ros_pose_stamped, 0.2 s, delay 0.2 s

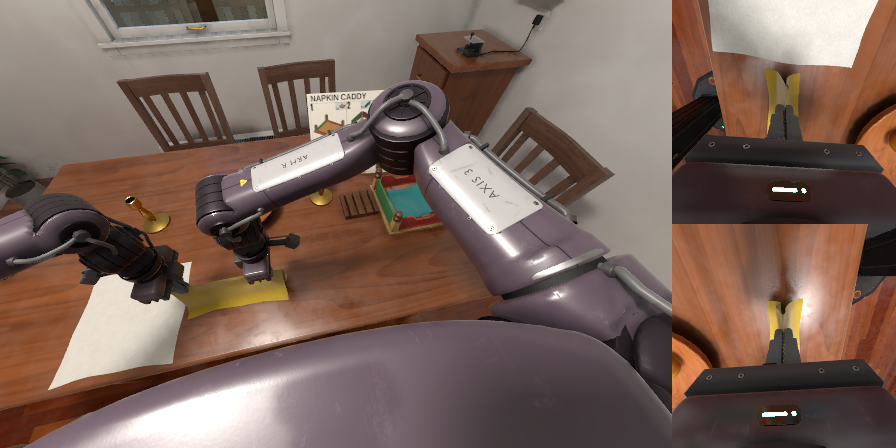R 376 113 120, 0 0 -100, -100 0 0, 2. L 378 324 119, 0 0 -100, 100 -1 0, 2. Base. Head -12 56. Camera 125 -11 671, 55 -12 -83, -21 -98 0
right_pose: {position: {x: 0.3761, y: 0.1133, z: 0.1199}, orientation: {x: 0.707, y: -0.707, z: 0.000, w: 0.001}}
right_gripper: {position: 0.0020}
left_pose: {position: {x: 0.3783, y: 0.3238, z: 0.1192}, orientation: {x: 0.709, y: 0.705, z: 0.001, w: 0.001}}
left_gripper: {position: 0.0019}
base: {forward: 0.0000, left: 0.0000, turn_left: 0.000}
head: {pan: -0.208, tilt: 0.976}

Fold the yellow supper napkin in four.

right_pose: {position: {x: 0.3722, y: 0.0805, z: 0.1420}, orientation: {x: 0.707, y: -0.707, z: 0.000, w: 0.001}}
right_gripper: {position: 0.0001}
left_pose: {position: {x: 0.3753, y: 0.2920, z: 0.1419}, orientation: {x: 0.709, y: 0.706, z: 0.000, w: -0.001}}
left_gripper: {position: 0.0000}
base: {forward: 0.0000, left: 0.0001, turn_left: 0.000}
